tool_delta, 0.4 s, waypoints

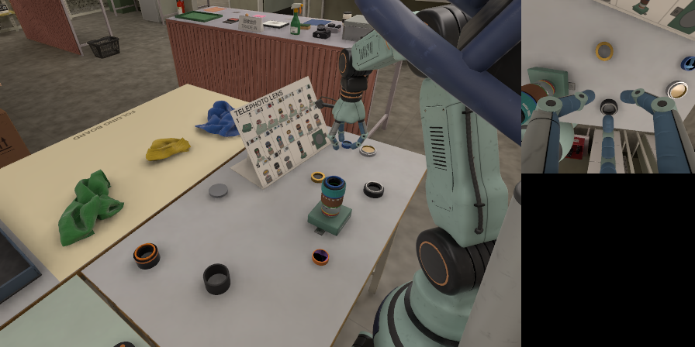R 240 541 830, 0 100 -1, 85 1 53, 42, tips 0 -30 146, 25 14 145, -25 14 145. Base. Camera 701, -2 62 79, 100 4 0

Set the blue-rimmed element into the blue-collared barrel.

R586607552499501475509t500497501i504502501m496502501
